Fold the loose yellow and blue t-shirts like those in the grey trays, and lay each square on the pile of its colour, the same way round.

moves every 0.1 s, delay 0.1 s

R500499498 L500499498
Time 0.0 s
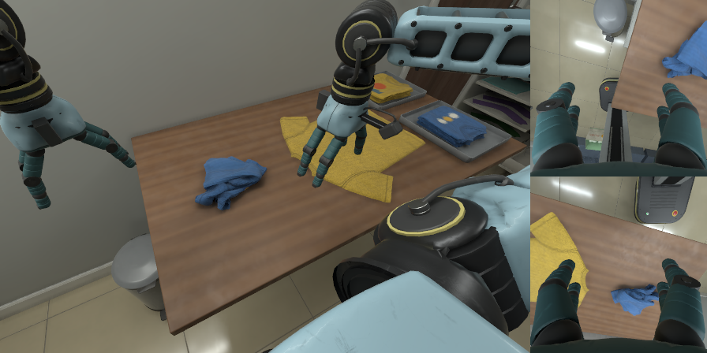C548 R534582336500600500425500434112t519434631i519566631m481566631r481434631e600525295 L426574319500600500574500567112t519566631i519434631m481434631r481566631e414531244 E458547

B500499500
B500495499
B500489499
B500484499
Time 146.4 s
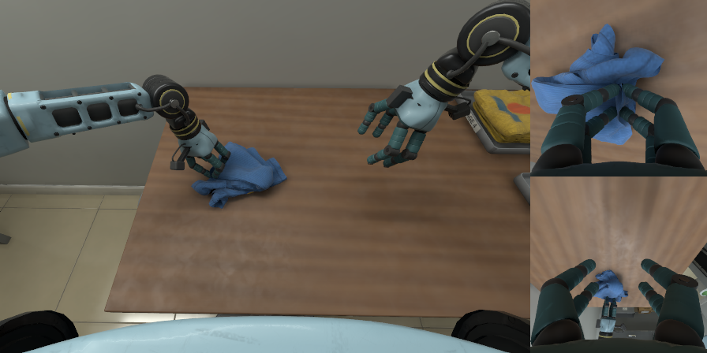C558 R557592326471596500501500400059t519462631i519538631m481537631r481463631e621551268 L470628335527596491408528528000t519510628i519494627m481492628r481508628e401553290 E500557

L502480500502504502500
L504474500503506503500
L505467500503508504500
L506463500504509505500
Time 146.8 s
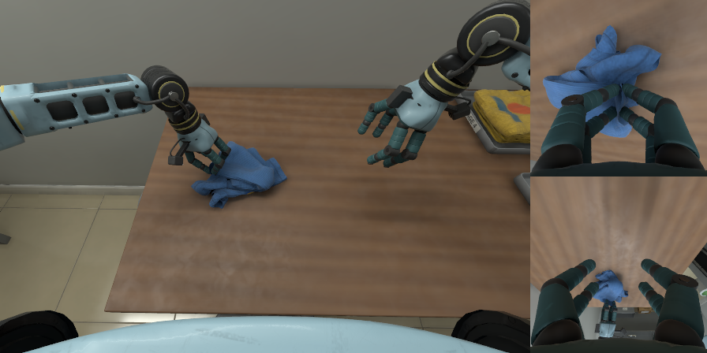C558 R557592326471596500501500400059t519462631i519538631m481537631r481463631e621551268 L471621336524597493409525534000t519510628i519494627m481492628r481508628e401549291 E500557

L507461501504512504500
L509461500505515503500
L511462499505517502500e509482504
L512464498505518501500e510482504
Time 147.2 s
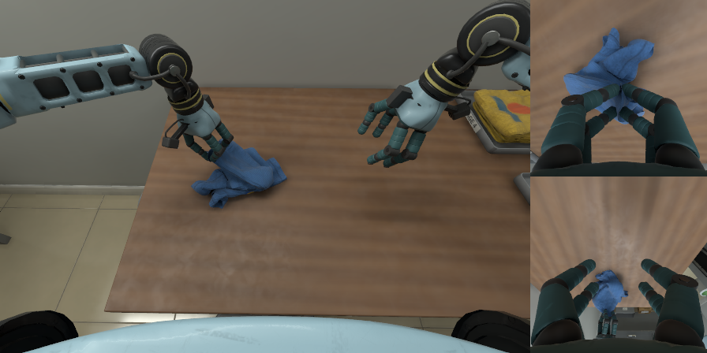C558 R557592326471596500501500400059t519462631i519538631m481537631r481463631e621551268 L474608336518598495414518548000t519510628i519494627m481492628r481508628e404543292 E500557

L513466498505519501500
L513467497505519501500
L512469497506519501500
L511471496506519500500
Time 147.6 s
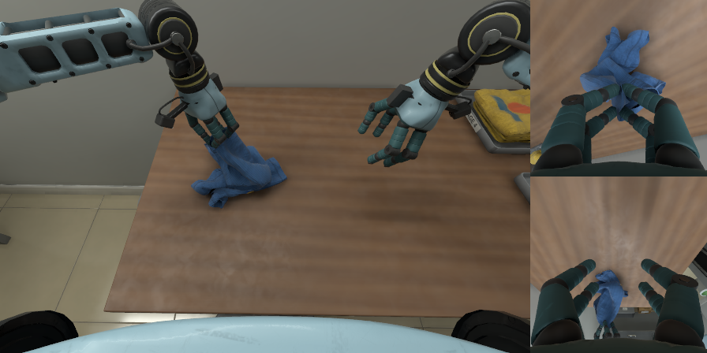C558 R557592326471596500501500400059t519462631i519538631m481537631r481463631e621551268 L478595336516599497427514567000t519510628i519494626m481492628r481508628e407538293 E500557

L509473496505519500500
L506474495504519500500
L505475496504519500500
L504476496504519500500
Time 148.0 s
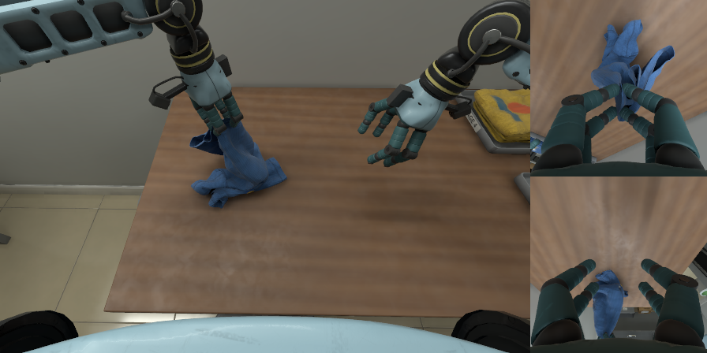C558 R557592326471596500501500400059t519462631i519538631m481537631r481463631e621551268 L481586335515599500444509583000t519510628i519494626m481492628r481508628e408534293 E500557

L503477496503519500500
L503478496503519500500
L502479497503519500500
L502480497503519500500
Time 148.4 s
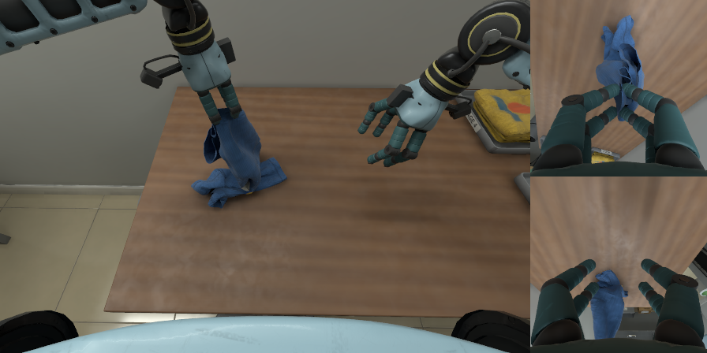C558 R557592326471596500501500400059t519462631i519538631m481537631r481463631e621551268 L483578334515599500465505593000t519510628i519494626m481492628r481508628e410532293 E500557

L502482496503519500500
L502484496502518500500
L501487496502515500500
L500490497502513500500
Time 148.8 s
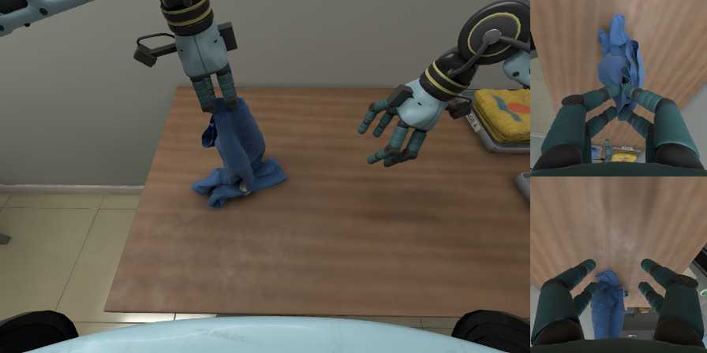C558 R557592326471596500501500400059t519462631i519538631m481537631r481463631e621551268 L483572333515599500486502599000t519510628i519494626m481492628r481508628e411531293 E500557

L500492498502510500500
L499494498501507500500
L499496498501504500500
hold
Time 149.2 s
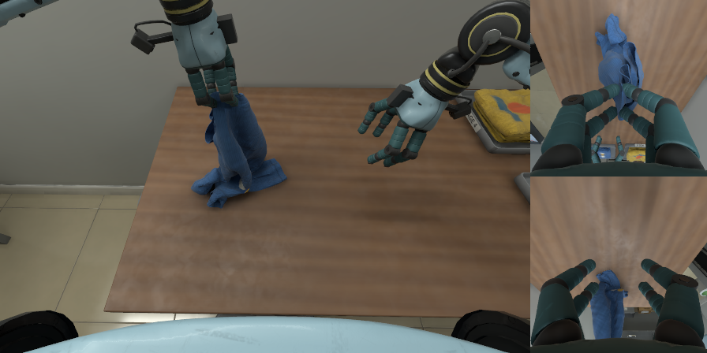C558 R557592326471596500501500400059t519462631i519538631m481537631r481463631e621551268 L484570332515599500498501600000t519510628i519494626m481492628r481508628e411530293 E500557

hold
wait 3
L499500499
hold
hold
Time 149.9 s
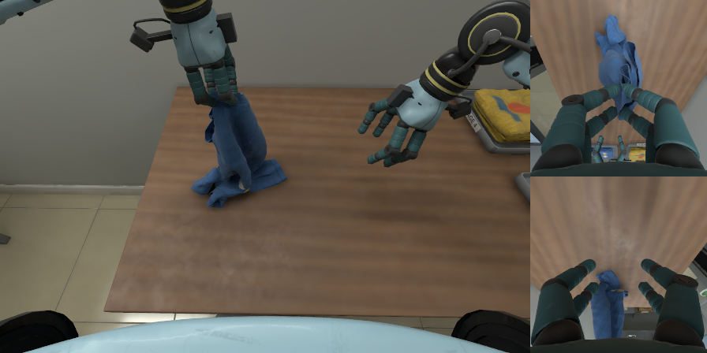C558 R557592326470596500501500400059t519462631i519538631m481537631r481463631e621551268 L484569332515599500499500600000t519510628i519494626m481492628r481508628e411530293 E500557

L499500499
hold
hold
hold
hold
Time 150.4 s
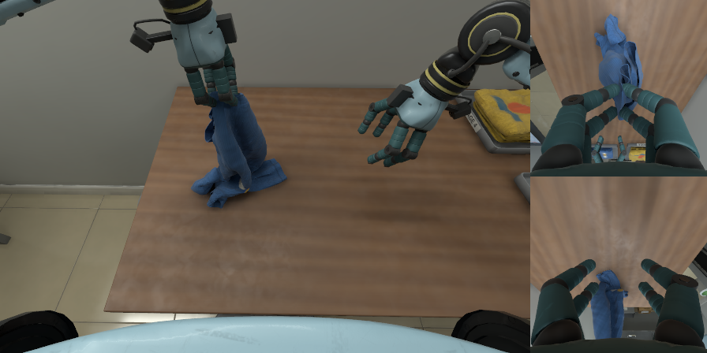C558 R557592326471596500501500400059t519462631i519538631m481537631r481463631e621551268 L484570332515599500499500600000t519510628i519494626m481492628r481508628e411530293 E500557

R500499499 L499498499
R500495499e499494501 L499495499e501494500
R499490499e499489501 L499491499e501489500
R499485499e499483501 L499485499e501484500
R499480499e499480501 L499480498e501480501
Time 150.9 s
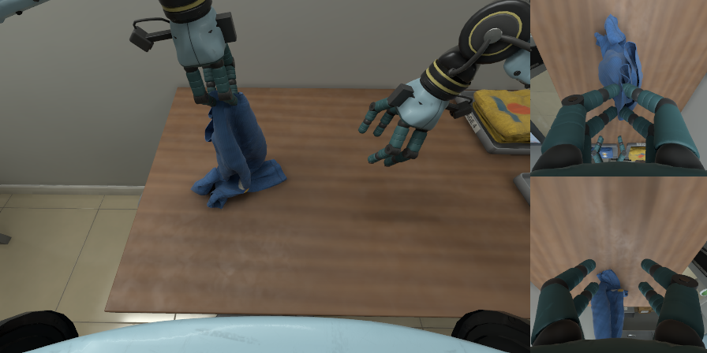C558 R557592326470596500501500400059t519462631i519538631m481537631r481463631e621549268 L483569333515599500499500600000t519510628i519494626m481492628r481508628e411529293 E500557

R499474499e499476501 L499474498e502476501
R500469499e499474502 L500469498e502473501
R500468499e499473502 L500468499e503472501
R499470499e499473502 L500470499e502473501
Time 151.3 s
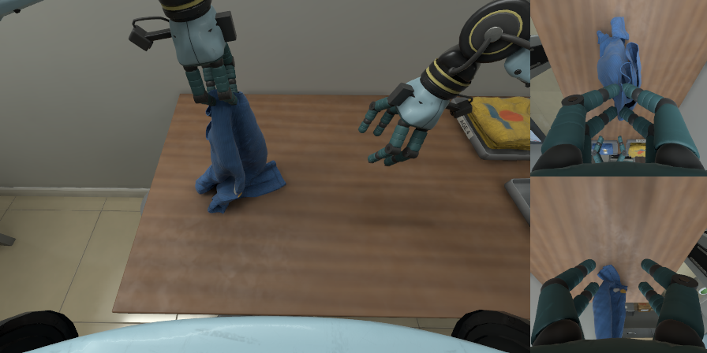C558 R557591326471596500501500400059t519462631i519538631m481537631r481463631e621549268 L483568332515599500499500600000t519510628i519494626m481492628r481508628e411528293 E500557

R499473499e499474502 L499473499e501474501
R499472498e499473501 L499472499e501473501
R499472498e499472501 L499472499e501473501
R499471498e499472501 L499472499e501473501
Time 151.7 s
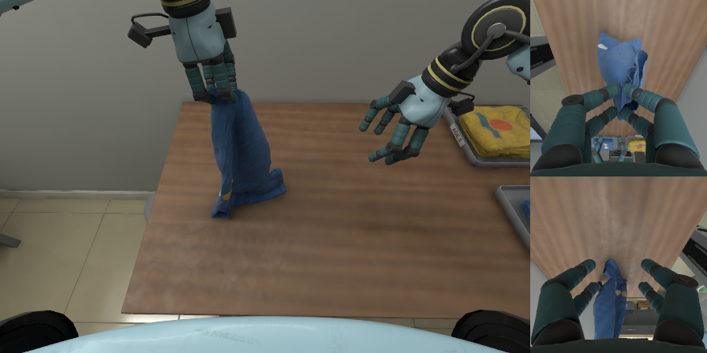C558 R557590326471596500501500400059t519462631i519538631m481537631r481463631e621549268 L483568332515599500499500600000t519510628i519494626m481492628r481508628e411528293 E500557

R499472499e499472502 L499472498e501473501
R499471499e499472502 L499472498e501472501
R500471499e499472502 L499471499e501472501
R500471499e499472501 L499471499e502472501
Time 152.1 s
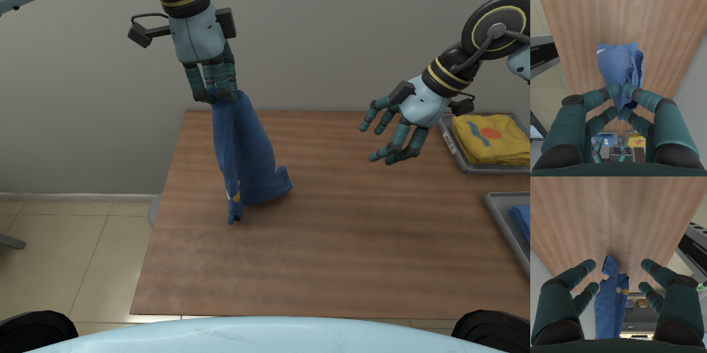C558 R557590326471596500501500400059t519462631i519538631m481537631r481463631e621548268 L483568332515599500499500600000t519510628i519494626m481492628r481508628e411528293 E500557

R500474499e499473501 L499473499e502473501
R499474499e499474502 L499474498e501474501
R499474499e499474502 L499474498e501474501
R499472498e499473502 L499472499e502473501
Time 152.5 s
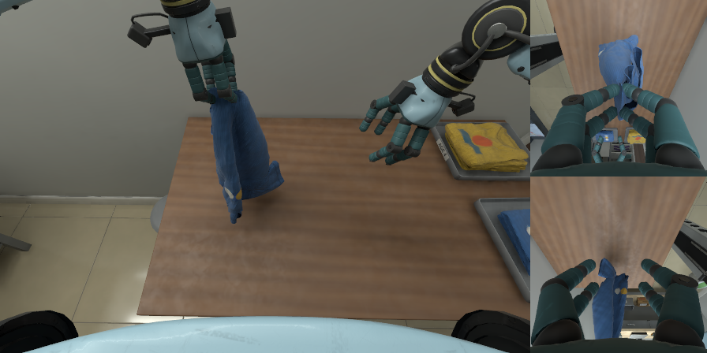C558 R557590326470596500501500400059t519462631i519538631m481537631r481463631e621548268 L483568332515599500499500600000t519510628i519494626m481492628r481508628e411528293 E500557

R499472498e499474501 L499472499e502474501
R499473498e499475501 L499474499e502475501
R499476499e499476502 L500476498e501476501
R499476499e499475502 L499475498e501475501
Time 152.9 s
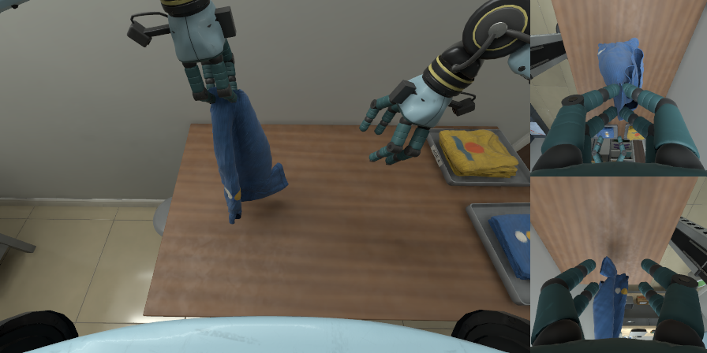C558 R557590326471596500501500400059t519462631i519538631m481537631r481463631e621548268 L483568333515599500499500600000t519510628i519494626m481492628r481508628e411528293 E500557

R499474499e499474502 L499474498e501475501
R499473499e499474501 L499474499e501475501
R499476498e499475501 L499476499e501476501
R499480498e500477501 L499480499e501477501
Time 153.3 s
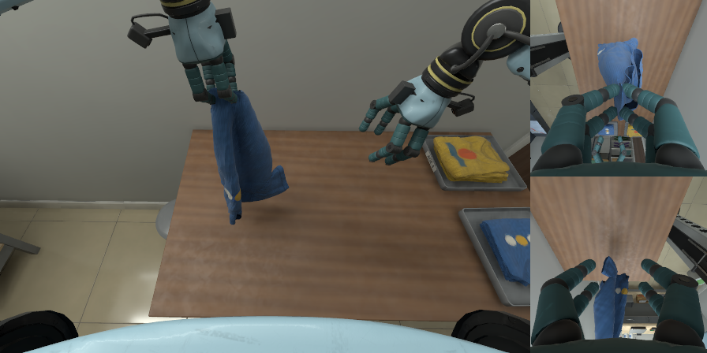C558 R557590326470596500501500400059t519462631i519538631m481537631r481463631e621548268 L483568332515599500499500600000t519510628i519494626m481492628r481508628e411528293 E500557

R500486498e500483501 L499486498e500483501
R500492499e499490501 L499492498
hold
hold
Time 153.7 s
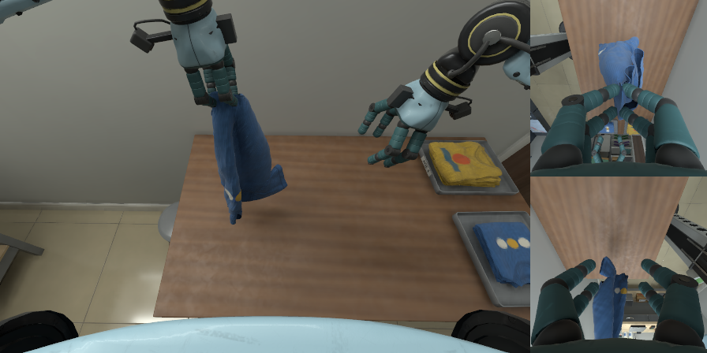C558 R557592326470596500501500400059t519462631i519538631m481537631r481463631e621550268 L483570332515599500499500600000t519510628i519494626m481492628r481508628e411530293 E500557

hold
hold
hold
hold
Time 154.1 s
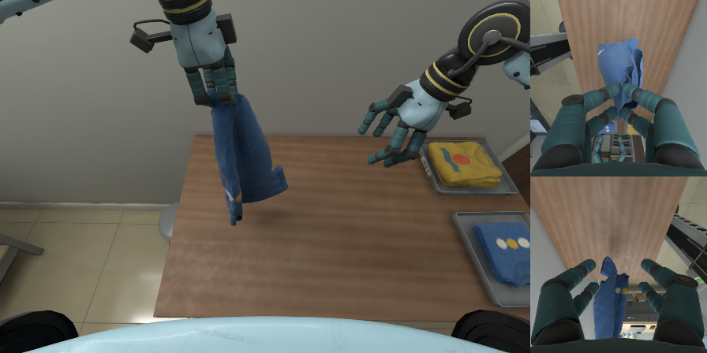C558 R557592326470596500501500400059t519462631i519538631m481537631r481463631e621550268 L483570332515599500499500600000t519510628i519494626m481492628r481508628e411530293 E500557

hold
hold
hold
hold
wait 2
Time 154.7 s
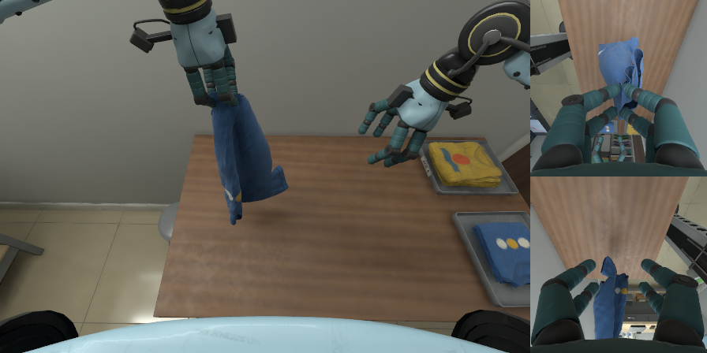C558 R557592326470596500501500400059t519462631i519538631m481537631r481463631e621550268 L483570332515599500499500600000t519510628i519494626m481492628r481508628e411530293 E500557

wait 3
R499499499500500501500 L499499499500502500500
R498500498 L499499499500503500500
R498500498500500502500 L498499498501505501500
R498501498m500501500r500499500 L498499498501507501500
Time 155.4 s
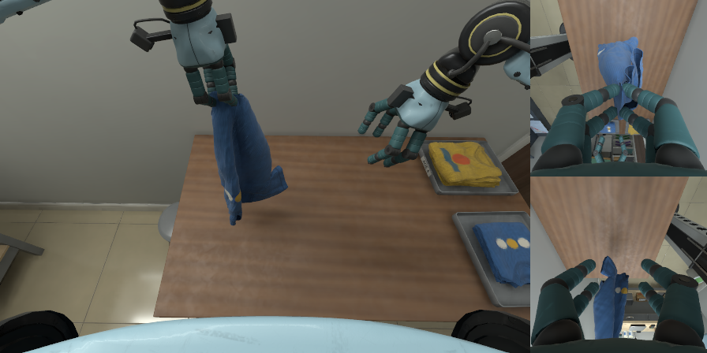C558 R557592326469595499501500400059t519462631i519538631m481537631r481463631e621550267 L483570332515599500502500600000t519510628i519494626m481492628r481508628e411530293 E500557

R498501499500500502500 L498499498501509501500
R498502499500500503500 L498499498501510501500
R498502499500500503500 L498499499501511501500
R498502498500500504500t500499500i500501500 L497499499501512501500
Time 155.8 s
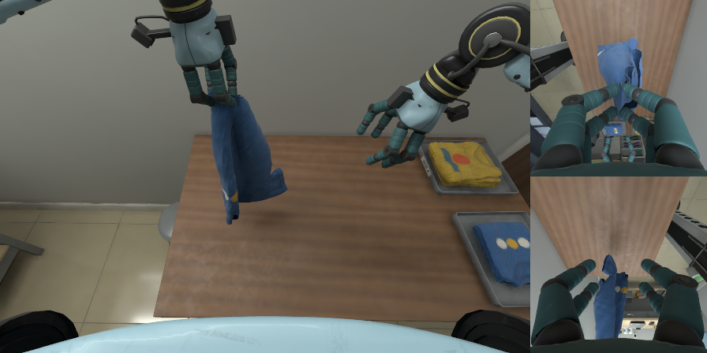C558 R556593326466594499502500400059t519462631i519538631m481538631r481462631e622551267 L483569332514599499513499599000t519510628i519494626m481492628r481508628e411530293 E500557

R497502498500500504500 L497499499502514501500
R497503498500500504500 L496499498502515501500
R496503498500500505500 L496499498502517501500
R496504498500500505500i500501500m500501500r500499500 L496499498502518502500
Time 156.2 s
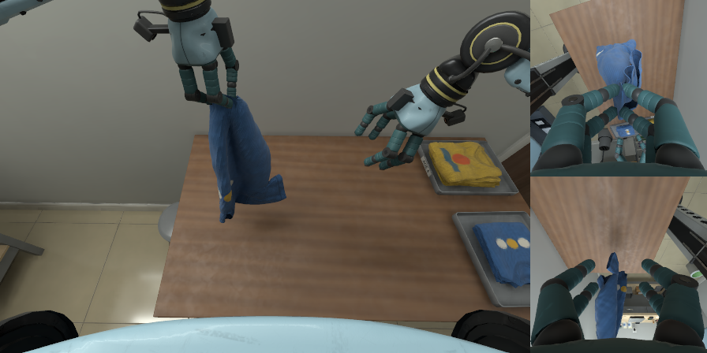C558 R555594326462592499502500400061t519461631i519538631m481538631r481462631e622551266 L482569332512599499531497595000t519510628i519494626m481492628r481508628e411531293 E500557

R496504499500500506500 L496499498502519502500
R497505499500500506500 L496499498502520502500
R496504499500500506500 L496499498502521502500
R496505498500500506500t500499500i500501500m500501500r500499500 L496499498502521502500
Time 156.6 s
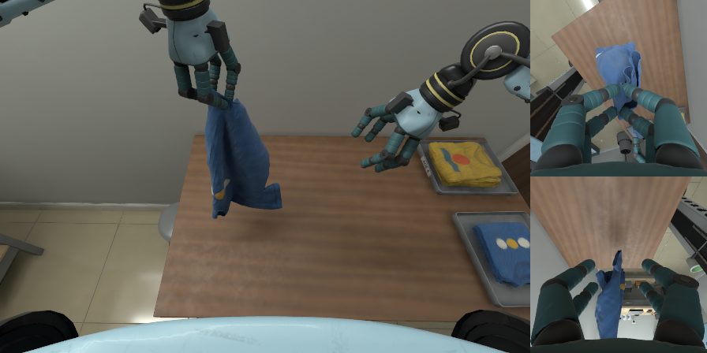C558 R554596326455589499502500400061t519461631i519539631m481539631r481461631e623552264 L481569332509600499552496585000t519510628i519494626m481492628r481508628e412531294 E500557

R495505498500500506500 L496499498502521502500
R495505498500500506500 L496499499502521502500
R495504499500500506500 L496499499503521502500
R496504499500500506500t500499500i500501500m500501500r500499500 L496499498503521502500
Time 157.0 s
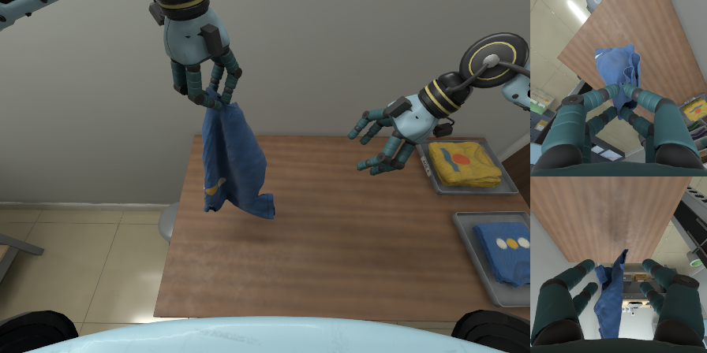C558 R552598326449586499502500400063t519461631i519539631m481539631r481461631e624553263 L480569332507600499572496569000t519510628i519494626m481492628r481508628e412532294 E500557

R496504499500500506500 L496499498502521501500
R495505498500500506500 L496499498502521501500
R495505498500500506500 L495500498501521501500
R495505498500500506500i500501500m500501500r500499500 L495500498501521501500
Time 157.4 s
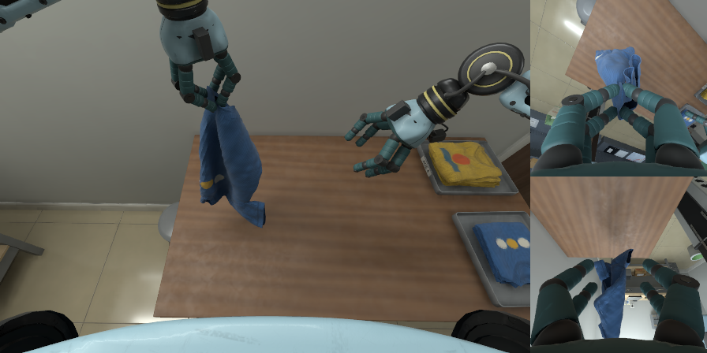C558 R551599326443582498502499400064t519460631i519540631m481540631r481460631e624554262 L478569332505600500588496548000t519510628i519495626m481492628r481508628e411532294 E500557

R495505499500500506500 L495500498501521501500
R495505499500500506500 L495499499501521501500
R495505499500500506500 L495499499501521501500e500499500
R495505498500500506500t500499500m500501500r500499500 L495499499500521501500
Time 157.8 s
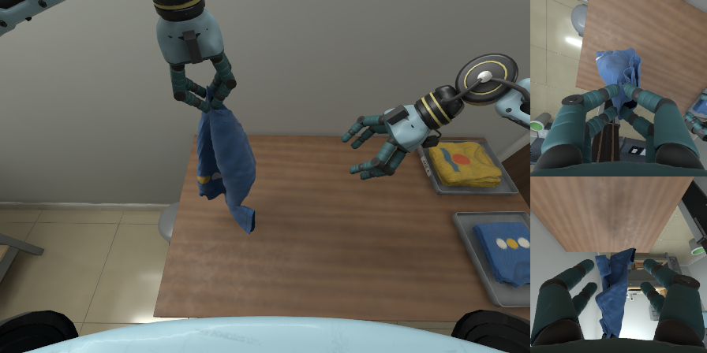C558 R549601326437578498502499400064t519460631i519540631m481540631r481460631e624555261 L477569332504600500597496524000t519510628i519495626m481492628r481508628e411533294 E500557

R494505498500501506500 L496499498500521501500
R494505498500501506500 L496500498500521501500
R494505498500500506500 L496500498501521501500
R495505499500500506500t500499500i500501500m500501500r500499500 L495500499501521501500
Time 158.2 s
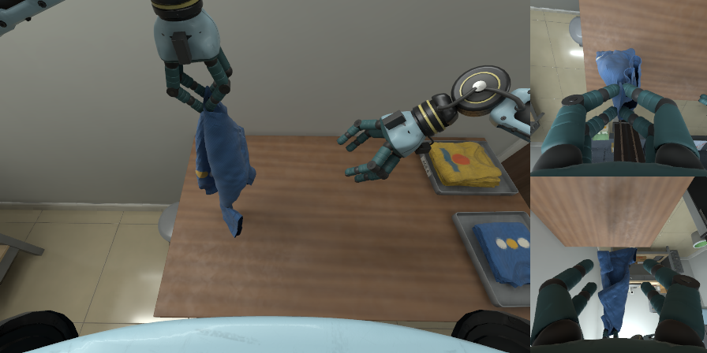C558 R548603326431573499502499400065t519459631i519540631m481541631r481459631e624557261 L476569332502600499600498499000t519510628i519495626m481492628r481508628e411534294 E500557

R494505499500500506500 L495499499501521501500
R494505499500500506500 L495499499501521501500
R494505498500500506500 L496499498500521501500
R494505498500500506500i500501500r500499500 L496500498500521501500
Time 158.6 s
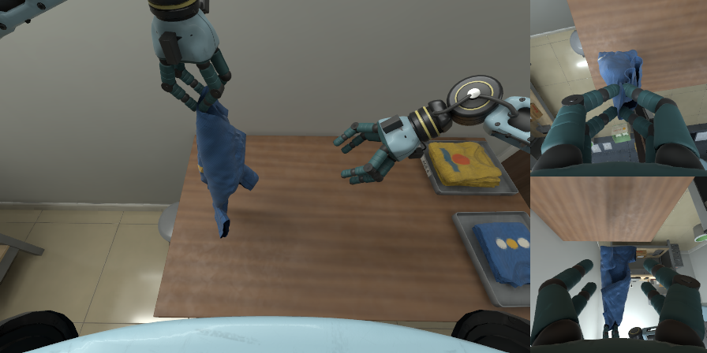C558 R546605326426567498502499400066t519458631i519541631m481541631r481459631e624558260 L475569332501600500596499474000t519510628i519495626m481492628r481508628e410534294 E500557

R493505498501500506500 L496500498500521501500
R493504499501500506500 L496499498501521500500
R493504499500500506500 L496499498501521500500e499495498
R493504499500500506500t500499500i500501500m500501500 L496499499500521500500e498491496
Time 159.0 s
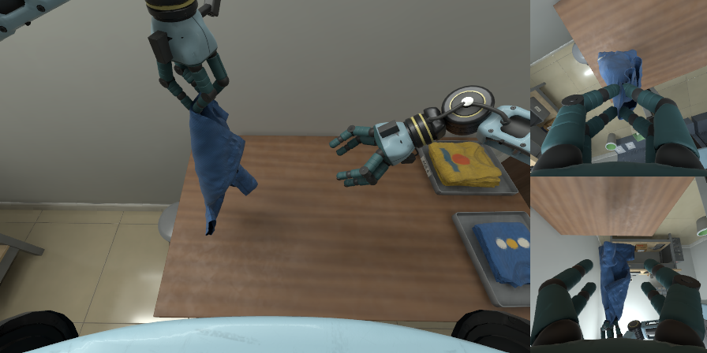C558 R544607326421562498502500400067t519458631i519541631m481541631r481458631e624559261 L474569332500600500587500450000t519510628i519495626m481492628r481508628e410535294 E500557

R493504498500500506500 L497499499500521500500e499492497
R493504498500500506500 L497499499500521500500
R493504498500500505500 L497500498500521500500
R492504499500500505500r500499500 L497500498500521500500
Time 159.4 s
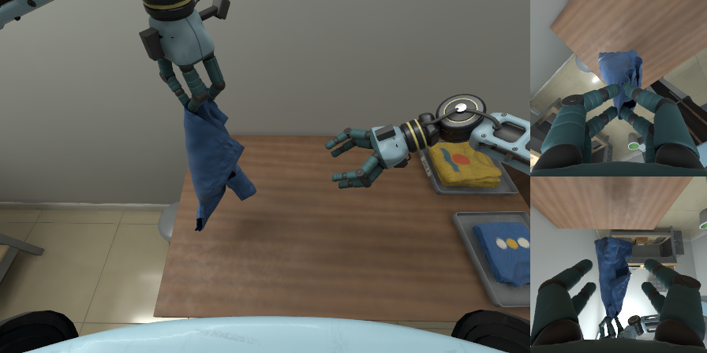C558 R541608325417556498502500400068t519458631i519542631m481542631r481458631e623561261 L473569332500600500571500430000t519510628i519495626m481492628r481508628e409533293 E500557

R492503499500501505500 L497500499500521500500
R492504499500500506500 L497499499500521500500
R492503498500500506500 L497499499500521500500
R492503498500500505500 L497499498500520500500
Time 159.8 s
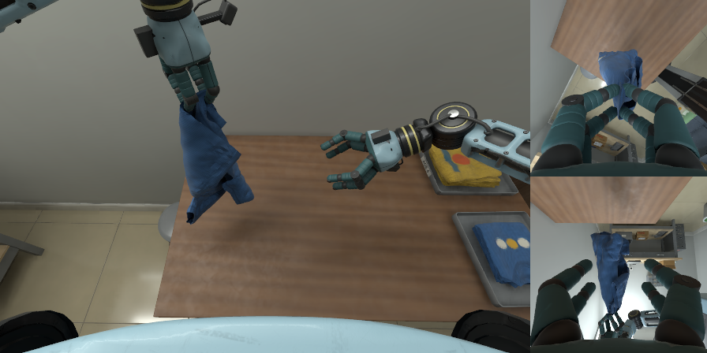C558 R539610325414550498502500400068t519458631i519542631m481542631r481458631e623563262 L472569332500600500551500414000t519510628i519495626m481492628r481508628e409534293 E500557

R493503498500500504500 L497500498500519500500
R493503499500500504500i500501500m500501500 L497500498500517500500
R493502499500500504500 L498500498500516500500
R493502499500500504500 L498499499500514500500
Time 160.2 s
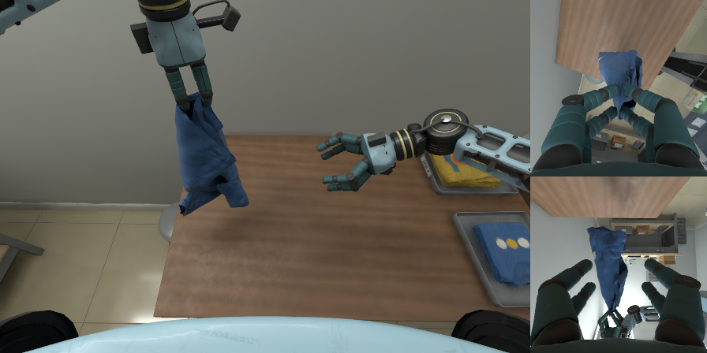C558 R536611325411546498502500400069t519458631i519542631m481542631r481458631e622565263 L471569332500600500532500405000t519510628i519495626m481492628r481508628e408535293 E500557

R494501498500500503500 L498499499500513500500
R495502498500500503500 L499499499500511500500
R496501498 L499499498500510500500
R496501499500500502500 L499499498500508500500
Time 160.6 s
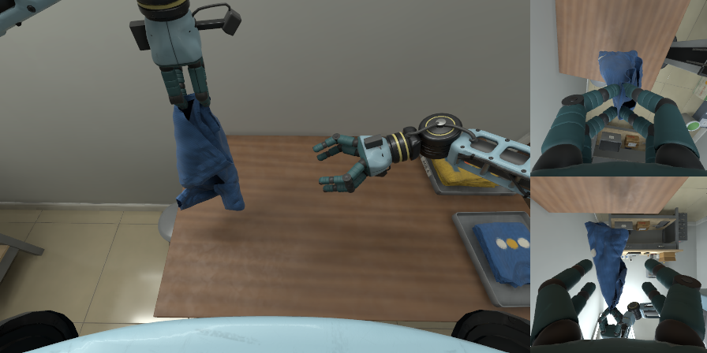C558 R535612325410543498502500400069t519458631i519543631m481543631r481458631e622566263 L471569332500600500518500402000t519510628i519495626m481492628r481508628e408535293 E500557

R496500499500500502500 L499500498500507500500
L499500499500505500500
hold
hold
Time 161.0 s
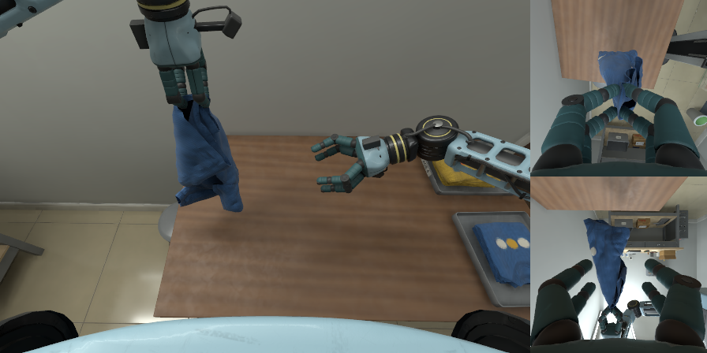C558 R534612325409541498502500400069t519458631i519543631m481543631r481458631e621566263 L471569332500600500511500401000t519510628i519495626m481492628r481508628e409535293 E500557

R499500498 L499499498
hold
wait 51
R494493497500501500500i500499500
R489485495500502499500i500500499m500499500r500501500
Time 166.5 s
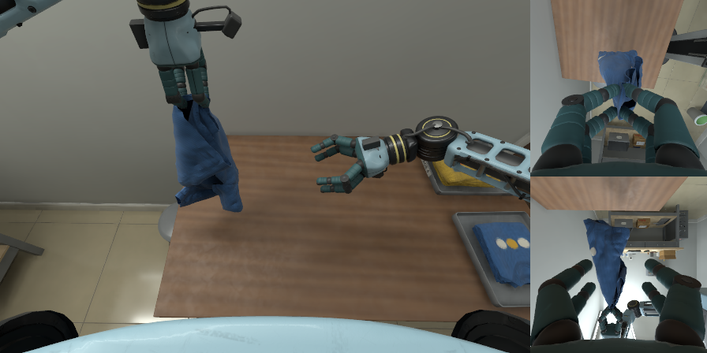C558 R533611325409541498502500400069t519458631i519543631m481543631r481458631e621566263 L471569332500600500511500401000t519510628i519495626m481492628r481508628e408535293 E500557

R482475493500502497500t500506500i500491500m500490500r500510500
R476468491500503496500t500504500i500496500m500496500r500504500
R471464489499503495500t500509499i500486499m500487499r500513499
R467464487499504495500t500503500i500498500m500498500r500501500
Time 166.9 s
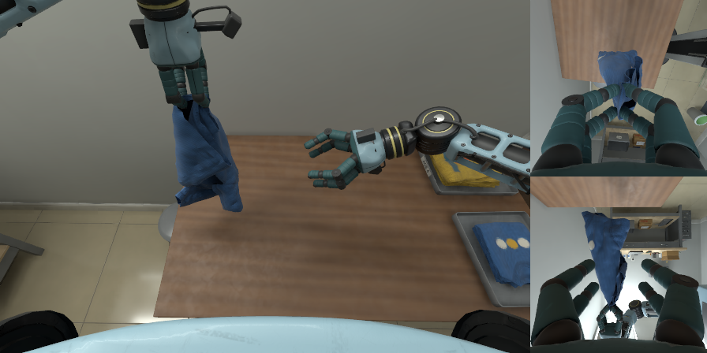C558 R526602323411545501498499400058t519463631i519536631m481536631r481464631e622563263 L471569332500600500511500401000t519510628i519495626m481492628r481508628e408535293 E500557

R465467487499504495500t500507499i500489499m500489499r500511499
R464471487499504495500t500501500i500499500m500499500r500501500e493488517
R463477487499504495500i500501500m500501500r500499500e490488521
R463482487498504494500t500500501i500501500m500501500r500499500e488488524
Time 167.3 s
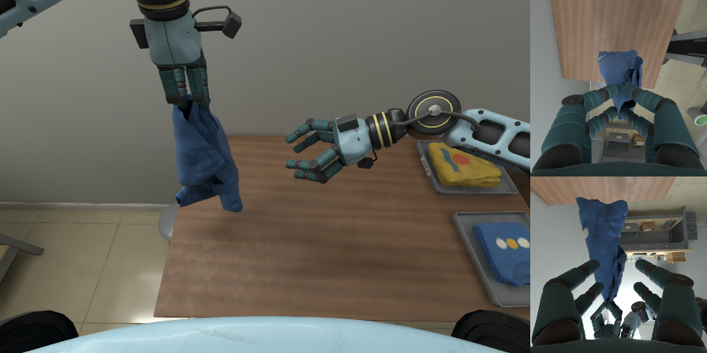C558 R514592319414551505494498400048t519467631i519531631m481531631r481469631e621559268 L471569332500600500511500401000t519510628i519495626m481492628r481508628e408535293 E500557

R463487487498504494500t500502500e486487526
R463491488499504495500t500504500i500498500m500498500r500502500
R462497490499503496500t500506499i500490499m500490499r500510499
R461502493t500503500i500497500m500497500r500503500
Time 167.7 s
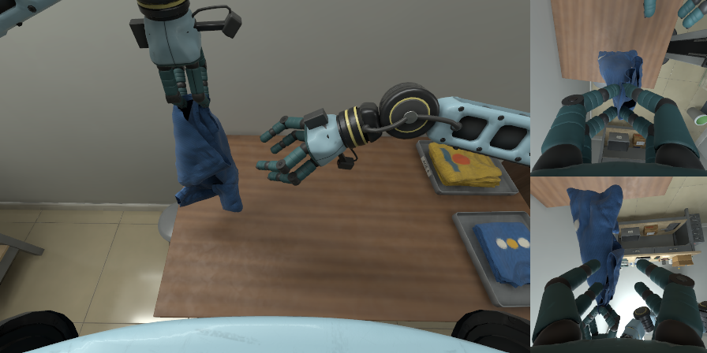C558 R501588315417556507489497401043t519470631i519529631m481529631r481471631e615554278 L471569332500600500511500401000t519510628i519495626m481492628r481508628e409535293 E500557

R461508497t500508499i500488498m500488498r500512498
R463511501t500500501i500500501m500500501r500500501 L499500499500501499500
R470513503i500503501m500503501r500498501
R478511502
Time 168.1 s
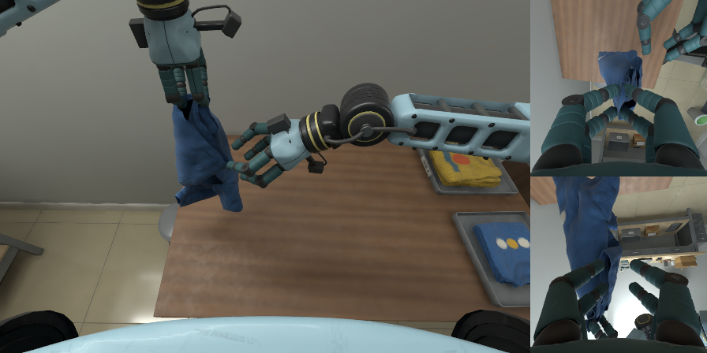C558 R488591315418557507489496401035t519473631i519524631m481524631r481476631e606554287 L471569332501600500510499401000t519510628i519495626m481492628r481508628e408535293 E500557

R488507501t500499500
Rr500498500
hold
L501499498
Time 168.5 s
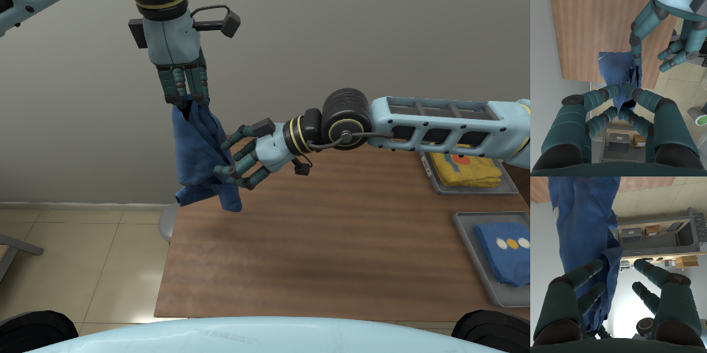C558 R485593316418557507489496401040t519472631i519528631m481528631r481472631e603555290 L471569332501600500510499401000t519510628i519495626m481492628r481508628e408536293 E500557

hold
hold
R496502499
R492505498
R487508498
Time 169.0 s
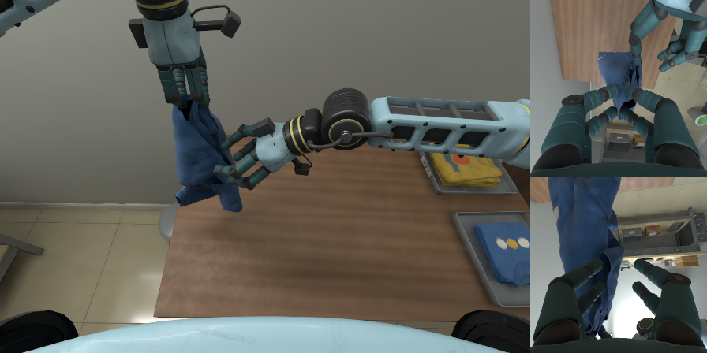C558 R485594316418557507489496401040t519472631i519528631m481528631r481472631e602555290 L471569332501600500510499401000t519510628i519495626m481492628r481508628e408535293 E500557

R484510499
R483510499
R483510499
R484509499
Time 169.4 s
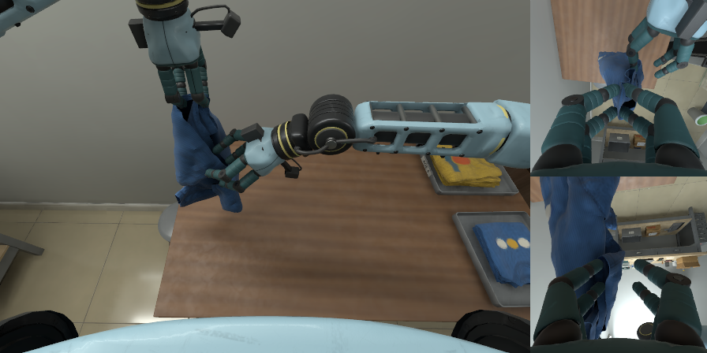C558 R479597316418557507489496401040t519472631i519528631m481528631r481472631e597557294 L471569332501600500510499401000t519510628i519495626m481492628r481508628e408535293 E500557

R487508498
R492505498e491500505
hold
hold
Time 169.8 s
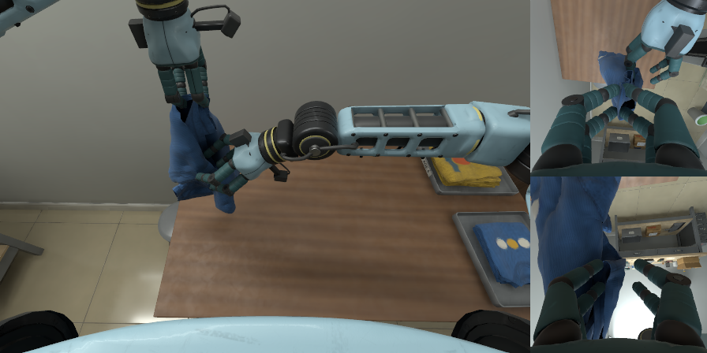C558 R475600316418557507489496401040t519472631i519528631m481528631r481472631e594557295 L471569332501600500510499401000t519510628i519495626m481492628r481508628e409535293 E500557

hold
hold
hold
hold
